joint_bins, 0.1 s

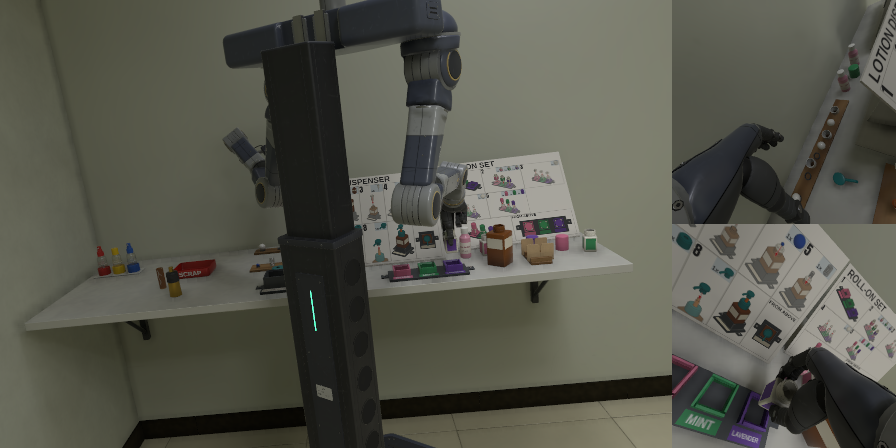R joints 4 -19 -13 106 8 -52 -23, 357 -97 94, 1 -1 -100, 89 45 1, 31, tips 15 22 124, 24 68 126, 7 69 125, -10 43 56, -22 42 51. L joints 87 24 -18 92 42 -97 -57, 302 542 227, 0 0 -100, -100 0 0, 96, tips 15 12 123, 21 -106 124, 4 -106 125, -13 -107 122, -28 -104 102. Torso joints 750. Base. Camera -987 -716 532, 77 59 -24, 58 -80 -12

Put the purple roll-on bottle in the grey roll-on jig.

128 127 130 127 131 127 123 43 128 128 128 128 128 128 128 128 128 128 128 128 128 128 128 128 128 128 128 128 128 128 255 128 128 128 128 128 128 128 128 128 128 128 128 128 128 128 128 128 128 128
